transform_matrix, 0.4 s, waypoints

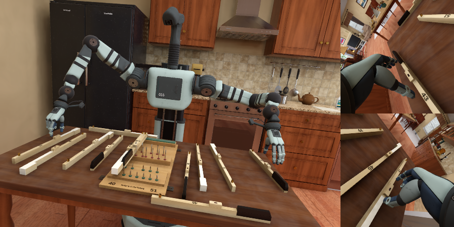R 434 -471 52, 0 1 -100, 100 -3 0, 38, tips 13 4 104, 13 74 105, 5 36 62, -8 33 55. L 405 505 70, 0 0 -100, -99 -12 0, 81, tips 13 10 103, 18 -89 104, 3 -89 105, -11 -90 102. Base. Camera 1284 152 410, -97 -11 -23, -13 99 10
right matrix: 0.033 0.999 0.000 0.434 0.999 -0.033 0.006 -0.471 0.006 0.000 -1.000 0.052; gripper: 0.038; thumb: 0.013 0.004 0.104; index: 0.013 0.074 0.105; middle: 0.005 0.036 0.062; ring: -0.008 0.033 0.055
left matrix: 0.123 -0.992 -0.003 0.405 -0.992 -0.123 0.001 0.505 -0.002 0.003 -1.000 0.070; gripper: 0.081; thumb: 0.013 0.010 0.103; index: 0.018 -0.089 0.104; middle: 0.003 -0.089 0.105; ring: -0.011 -0.090 0.102
base: 0.000 0.000 0.000

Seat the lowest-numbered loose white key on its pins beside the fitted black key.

right matrix: 0.033 0.999 0.000 0.435 0.999 -0.033 0.012 -0.473 0.012 0.000 -1.000 0.036; gripper: 0.019; thumb: 0.013 0.018 0.104; index: 0.013 0.062 0.105
left matrix: 0.118 -0.993 -0.003 0.405 -0.993 -0.118 -0.002 0.505 0.002 0.003 -1.000 0.070
